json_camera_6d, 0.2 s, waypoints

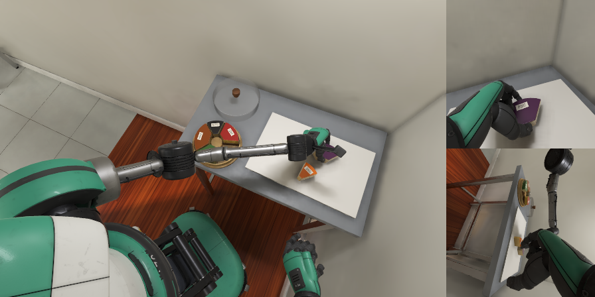R 225 274 626, 65 -11 76, -54 -77 35, 51, tips 15 2 124, 15 92 125, 6 43 74, -10 40 66, -21 39 59. L 348 6 810, 49 49 72, -39 86 -32, 34, tips 15 -12 124, 15 -79 125, 6 -44 71, -10 -40 63, -21 -40 57. Base. Camera 819, -6 -38 -92
{"right": {"position": [0.225, 0.274, 0.626], "rotation": [-0.542, 0.631, 0.556, -0.538, -0.768, 0.347], "gripper": 0.051, "thumb": [0.015, 0.002, 0.124], "index": [0.015, 0.092, 0.125], "middle": [0.006, 0.043, 0.074], "ring": [-0.010, 0.040, 0.066], "little": [-0.021, 0.039, 0.059]}, "left": {"position": [0.348, 0.006, 0.810], "rotation": [0.779, 0.127, -0.614, -0.395, 0.860, -0.323], "gripper": 0.034, "thumb": [0.015, -0.012, 0.124], "index": [0.015, -0.079, 0.125], "middle": [0.006, -0.044, 0.071], "ring": [-0.010, -0.040, 0.063], "little": [-0.021, -0.040, 0.057]}, "base": [0.000, 0.000, 0.000]}

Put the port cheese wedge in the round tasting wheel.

{"right": {"position": [0.225, 0.274, 0.626], "rotation": [-0.541, 0.631, 0.556, -0.538, -0.768, 0.347], "gripper": 0.051, "thumb": [0.015, 0.002, 0.124], "index": [0.015, 0.092, 0.125], "middle": [0.006, 0.043, 0.074], "ring": [-0.010, 0.040, 0.065], "little": [-0.021, 0.039, 0.059]}, "left": {"position": [0.347, 0.002, 0.799], "rotation": [0.778, 0.130, -0.615, -0.399, 0.859, -0.322], "gripper": 0.019, "thumb": [0.016, -0.028, 0.122], "index": [0.016, -0.064, 0.123], "middle": [0.006, -0.044, 0.068], "ring": [-0.010, -0.040, 0.060], "little": [-0.020, -0.040, 0.055]}, "base": [0.000, 0.000, 0.000]}
